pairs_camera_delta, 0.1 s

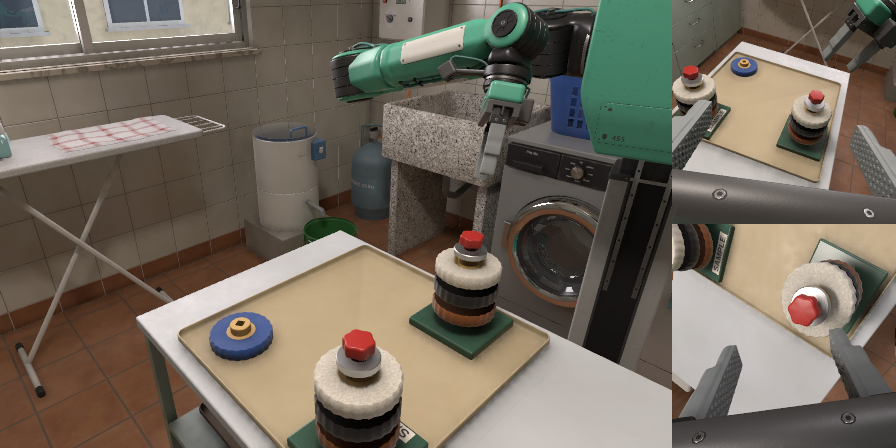R 229 -84 730, -21 97 7, 19 -2 98, 70. L 410 -69 454, -79 11 61, 54 -34 77, 110. Base. Camera 533, -1 -90 -44

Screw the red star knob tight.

R: position x=+3 y=-6 z=+3 rotation rx=-1.7 ry=-0.5 rz=+1.1 | L: position x=+0 y=+0 z=+0 | base forward=+0 left=+0 turn_left=+0.0
